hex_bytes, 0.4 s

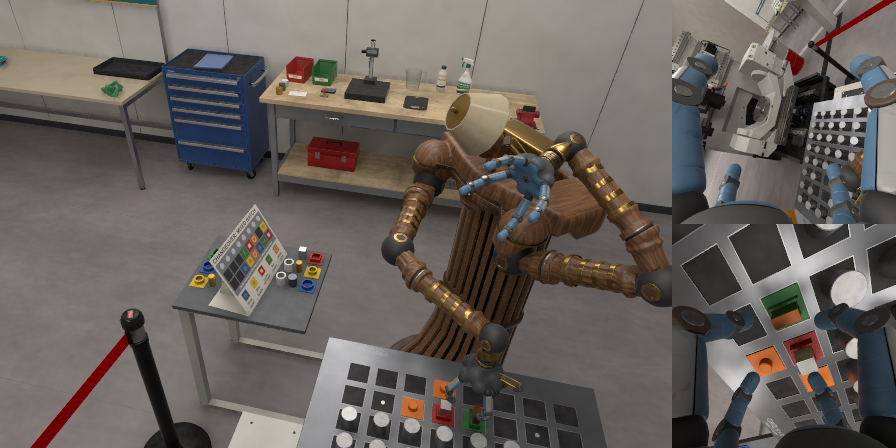R 471 1339 886, 0 100 2, -99 0 -16, 106, tips 0 -63 179, 63 0 179, 0 63 179, -63 0 178. L 428 691 1012, -78 28 -56, -52 22 83, 195, tips 0 110 179, 110 0 179, 0 -110 179, -110 0 179. Base. Camera 2346, 2 61 79, 100 -3 0

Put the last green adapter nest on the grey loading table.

8D972F906800800800742800800800800800800800800800800800800803807805800800800000800800800800800800800800800800800800800800800
